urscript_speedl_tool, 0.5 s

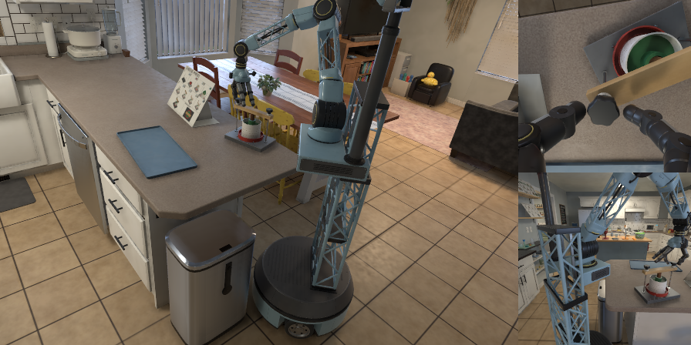R -52 683 1898, -1 100 0, 50 1 -87, 46, tips 0 -36 176, 30 119 162, 0 34 178, -30 124 157. Base. Camera 923, 5 52 85, 100 -10 0

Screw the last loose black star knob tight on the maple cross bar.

speedl(in_tool([0.001, -0.004, -0.001, 0.00, 0.00, 0.24]), a=5)
rq_move(222)
set_thumb([0.000, 0.007, 0.000])
set_index([0.000, 0.000, 0.000])
set_middle([0.000, -0.013, 0.000])
set_ring([0.000, 0.000, 0.000])
set_base([0.000, 0.000, 0.000])
